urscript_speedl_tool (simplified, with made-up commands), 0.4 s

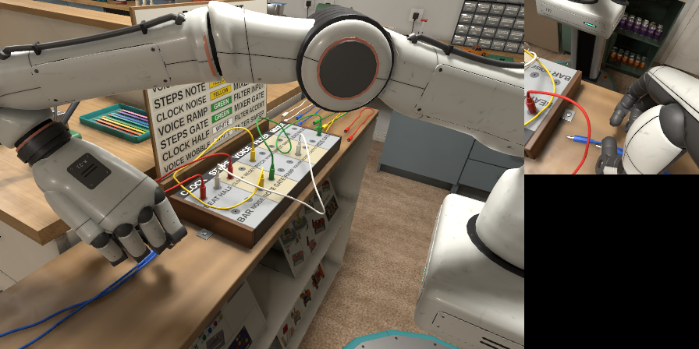R -147 378 425, 18 94 29, 84 0 -54, 8, tips 24 45 155, 25 88 157, 9 62 105, -14 57 94, -30 56 85. Base. Camera 421, 3 51 86, 100 -6 0

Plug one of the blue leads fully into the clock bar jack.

speedl(in_tool([0.022, -0.005, 0.034, 0.08, -0.01, -0.19]), a=5)
rq_move(240)
set_thumb([0.000, 0.000, 0.000])
set_index([0.000, 0.000, 0.000])
set_middle([0.000, 0.000, 0.000])
set_ring([0.000, 0.000, 0.000])
set_little([0.000, 0.000, 0.000])
set_base([0.000, 0.000, 0.000])
